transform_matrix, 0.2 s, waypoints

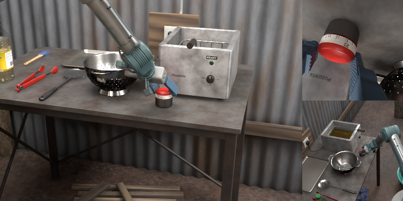R 783 42 857, 54 46 -70, -65 76 0, 61. Camera 69 -1211 1422, 44 81 -39, 88 -48 0
matrix: -0.534 -0.649 0.542 0.783 -0.459 0.760 0.460 0.042 -0.711 -0.003 -0.704 0.857; gripper: 0.061

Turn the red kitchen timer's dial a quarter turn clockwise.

matrix: -0.612 -0.519 0.596 0.786 -0.358 0.855 0.376 0.045 -0.705 0.017 -0.709 0.848; gripper: 0.046
